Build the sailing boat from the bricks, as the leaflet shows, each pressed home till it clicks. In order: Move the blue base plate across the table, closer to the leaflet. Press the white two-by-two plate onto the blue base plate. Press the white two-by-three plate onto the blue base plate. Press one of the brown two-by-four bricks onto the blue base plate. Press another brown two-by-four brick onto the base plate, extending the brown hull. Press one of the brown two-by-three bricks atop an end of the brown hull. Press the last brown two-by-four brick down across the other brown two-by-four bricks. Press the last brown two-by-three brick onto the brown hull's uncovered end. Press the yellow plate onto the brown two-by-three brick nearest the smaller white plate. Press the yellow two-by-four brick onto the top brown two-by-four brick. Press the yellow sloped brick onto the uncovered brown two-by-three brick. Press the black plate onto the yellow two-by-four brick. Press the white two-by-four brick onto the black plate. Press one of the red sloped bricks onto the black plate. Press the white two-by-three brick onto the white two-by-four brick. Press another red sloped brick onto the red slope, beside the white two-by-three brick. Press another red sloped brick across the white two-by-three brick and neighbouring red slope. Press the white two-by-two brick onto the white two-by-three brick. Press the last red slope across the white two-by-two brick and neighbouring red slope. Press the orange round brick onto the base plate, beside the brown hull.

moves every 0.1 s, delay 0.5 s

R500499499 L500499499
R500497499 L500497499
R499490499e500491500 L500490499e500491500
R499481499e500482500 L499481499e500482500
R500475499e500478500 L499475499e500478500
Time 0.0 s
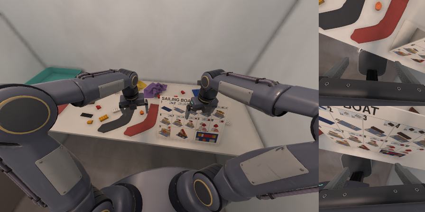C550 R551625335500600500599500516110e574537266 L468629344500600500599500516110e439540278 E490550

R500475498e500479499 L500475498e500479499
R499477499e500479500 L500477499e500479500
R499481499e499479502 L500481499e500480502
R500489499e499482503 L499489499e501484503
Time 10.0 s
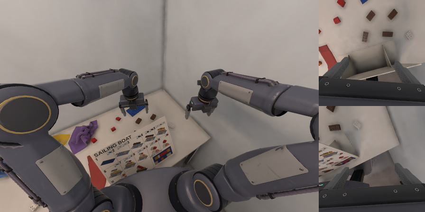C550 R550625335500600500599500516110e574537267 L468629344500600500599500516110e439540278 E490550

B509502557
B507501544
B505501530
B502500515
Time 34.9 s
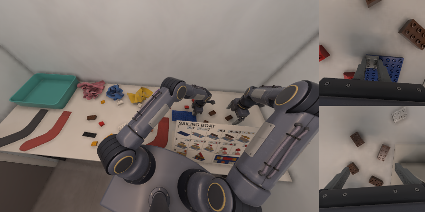C557 R620672339500600500498500400110e592560288 L571700361499600500490500401025e516595331 E520557

R499499499500500500460 L498499499500500501513
R499499499500500500460
R499499499500500500460 L499499500500500500500
hold
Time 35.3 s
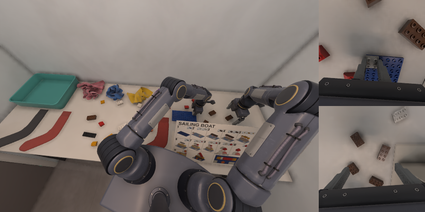C557 R620672338500600500498500400110e591560288 L570700360499600500490500401025e515595330 E520557

R499499500500500499461
hold
hold
hold
hold
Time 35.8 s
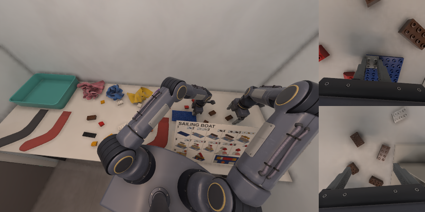C557 R620672338500600500498500400087e591560288 L570700360499600500490500401028e515595330 E520557

hold
R500499499 L499498499
R507502499500499500500 L499493499
R517505499500497500500 L497487499
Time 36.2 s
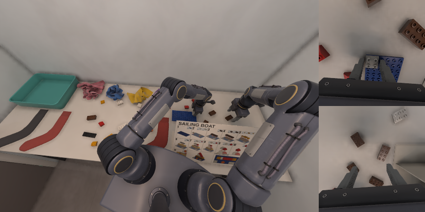C557 R620672338501600500498500400057e591560288 L570700360499600500490500401038e515595330 E520557

R526507499500494500500 L491478499500502500500
R532509496500492500500 L482472499500504500500
R536512490500492500500 L470470499500506500500
R539514485500492500500 L460472499500507500500
R536515477500492500500 L455475499500508500500
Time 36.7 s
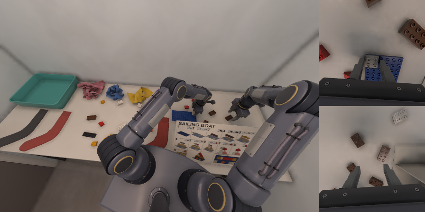C557 R623673338501600500500500400055e593562288 L570698360499600500490500401038e515592330 E520557

R531515470501492500500 L453477498500508500500
R525517465501492499500 L452479498500508500500
R519518463500493499500 L452481498500509500500
R512518465500493500500 L452482498499509500500
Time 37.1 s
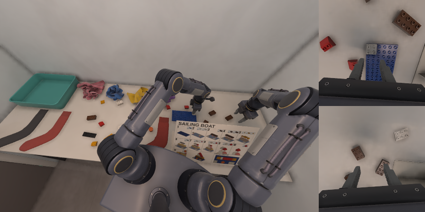C557 R638678336500600500511500401055e603569287 L561687360499600500483500401038e504577331 E520557

R507518469500494500500 L451483499499508500500
R502515479500495499500 L451484498500508500500
R498512488 L451486498500508501500
R498507494500499500500 L451489498500508501500
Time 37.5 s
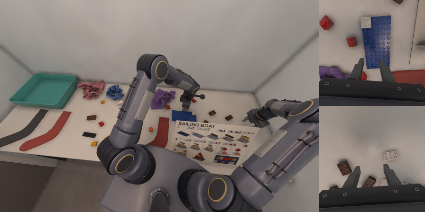C557 R651685322500600500523500403055e612572280 L541677360500600501471501404038e488564331 E520557

L451491499500508500500
L455496499500507500500
L461502498499506500500
L474507498499505500500
